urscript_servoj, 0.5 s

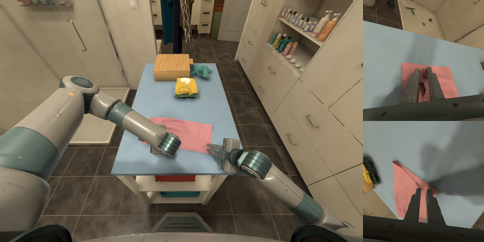R joints 3 38 -33 141 -162 73 143, 470 -142 27, 62 37 -69, -77 11 -63, 14. L joints 81 16 -123 120 40 -112 29, 548 173 31, 60 50 -62, 76 -10 65, 19. Torso joints 768. Base. Head 0 50. Camera 132 -1 638, 64 0 -77, 0 -100 0
servoj([0.0556, 0.6619, -0.5797, 2.4636, -2.8195, 1.2746, 2.4909]) # right
rq_move(227) # right
servoj([1.4088, 0.2793, -2.1444, 2.1007, 0.6922, -1.9543, 0.5129]) # left
rq_move(218) # left
set_torso([0.768])
set_base([0.000, 0.000, 0.0000])
set_head([-0.0003, 0.8717])

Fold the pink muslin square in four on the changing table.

servoj([0.1523, 0.7218, -0.5342, 2.4838, -2.5311, 1.4152, 2.5430]) # right
rq_move(221) # right
servoj([1.4339, 0.3199, -2.1622, 2.2018, 0.7154, -1.9605, 0.5762]) # left
rq_move(212) # left
set_head([-0.0021, 0.8712])
